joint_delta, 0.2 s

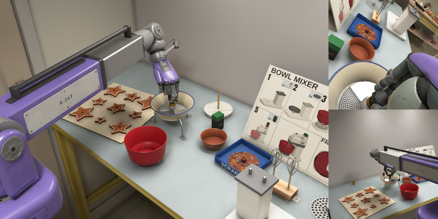R joints -13 89 186 -32 -108 118, 677 40 988, 1 0 -100, -35 -94 0, 18, tips 14 30 122, 24 63 123, 5 63 123, -8 29 64, -17 31 56. Torso joints 698. Base. Camera -107 -759 1683, 57 61 -56, 71 -71 -5

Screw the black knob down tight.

R511500522541439602485t506527488i498486496m500487494r500500499l500500501 B500500500
